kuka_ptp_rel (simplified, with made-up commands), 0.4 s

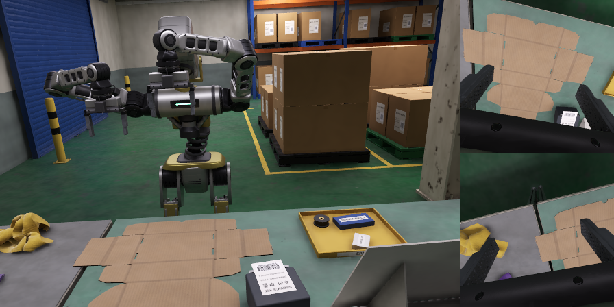R joints 141 64 -114 125 -60 97 -122, 315 -252 325, 0 0 -100, 0 100 0, 110. L joints 129 7 -104 66 -51 98 -123, 453 8 410, 0 0 -100, 0 100 0, 110. Torso joints 447. Base. Camera 1467 186 587, -95 -1 -30, 1 100 -5

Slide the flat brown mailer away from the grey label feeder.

R: PTP_REL {A1 -8.96, A2 -1.38, A3 -4.12, A4 -5.66, A5 -11.02, A6 -13.91, A7 10.37}
R: GRIP(63.3)
L: PTP_REL {A1 -4.05, A2 10.08, A3 -5.57, A4 11.44, A5 -6.88, A6 -15.20, A7 14.63}
L: GRIP(75.4)
